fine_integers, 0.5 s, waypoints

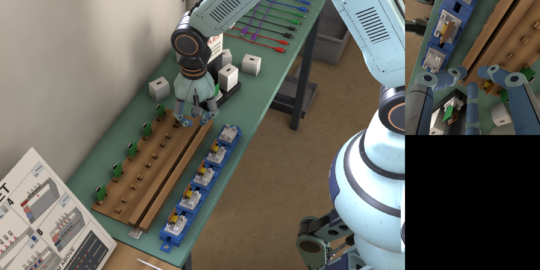R 428 -15 96, -2 2 -100, 98 -20 -2, 19, tips 0 -18 146, 15 9 147, -15 9 147. Base. Camera 215 805 1031, 15 -63 -76, -97 -23 0
42760,-1511,9589,-24154,-19629,24,1941,0,-1799,14650,1502,870,14661,-1530,902,14660,0,0,0

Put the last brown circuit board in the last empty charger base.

48805,-6698,7139,-24407,-19699,-16,1940,0,-1746,14652,1440,871,14658,-1552,904,14661,-4,-1,0
